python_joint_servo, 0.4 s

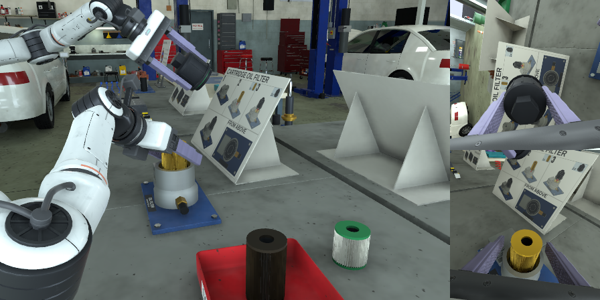R joints 55 44 -61 124 -145 60 41, 539 -51 112, 69 47 -55, 57 -82 0, 92. L joints 96 33 -75 95 -122 74 161, 659 104 278, 76 -17 -62, -65 -22 -73, 75. Torso joints 346. Camera 265 -755 361, 47 83 -30, 87 -49 -1
right.servo_j([0.953, 0.760, -1.071, 2.157, -2.529, 1.044, 0.721])
right.gripper.move(0.092)
left.servo_j([1.682, 0.582, -1.313, 1.661, -2.130, 1.283, 2.814])
left.gripper.move(0.075)
torso.move(0.346)

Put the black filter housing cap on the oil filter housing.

right.servo_j([0.962, 0.797, -1.051, 2.209, -2.500, 1.066, 0.730])
left.servo_j([1.705, 0.538, -1.318, 1.634, -2.073, 1.334, 2.767])
left.gripper.move(0.066)
